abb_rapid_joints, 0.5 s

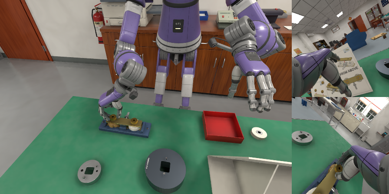R joints 51 12 -30 86 -14 -111 91, 522 -212 66, 0 -1 -100, 26 -96 1, 23, tips 15 26 125, 24 64 125, 6 63 126, -10 41 66. L joints 42 42 -27 127 3 -78 57, 531 217 227, 43 2 -90, -88 -22 -42, 96, tips 15 12 123, 21 -106 124, 4 -106 125, -13 -107 122. Torso joints 467. Base. Camera 912 40 534, -74 -20 -65, -22 97 -5
T_ROB_R: MoveAbsJ [50.9,11.9,-29.9,85.5,-14.5,-110.7,91.3], vmax, fine, tool0;
T_ROB_R: g_MoveTo 22.8;
T_ROB_R: Set_thumb [14.7,26.1,124.6];
T_ROB_R: Set_index [24.3,64.3,125.3];
T_ROB_R: Set_middle [6.3,63.5,125.6];
T_ROB_R: Set_ring [-10.0,40.6,66.3];
T_ROB_L: MoveAbsJ [41.9,42.1,-27.4,127.5,2.7,-78.1,56.7], vmax, fine, tool0;
T_ROB_L: g_MoveTo 96.0;
T_ROB_L: Set_thumb [15.1,12.0,123.1];
T_ROB_L: Set_index [21.1,-105.7,124.2];
T_ROB_L: Set_middle [4.0,-106.2,125.3];
T_ROB_L: Set_ring [-12.5,-106.9,121.5];
Set_torso [467.3];
Set_base [0.0,0.0,0.0];

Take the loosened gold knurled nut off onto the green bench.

T_ROB_R: MoveAbsJ [45.5,24.9,-33.8,99.0,-1.7,-93.0,69.5], vmax, fine, tool0;
T_ROB_R: g_MoveTo 5.3;
T_ROB_R: Set_thumb [16.0,41.8,121.0];
T_ROB_R: Set_index [22.6,58.9,124.1];
T_ROB_R: Set_middle [6.3,57.4,122.8];
T_ROB_R: Set_ring [-10.0,40.6,61.6];
T_ROB_L: MoveAbsJ [42.0,42.0,-27.5,127.3,2.7,-78.0,56.7], vmax, fine, tool0;
T_ROB_L: Set_thumb [15.0,12.0,123.1];
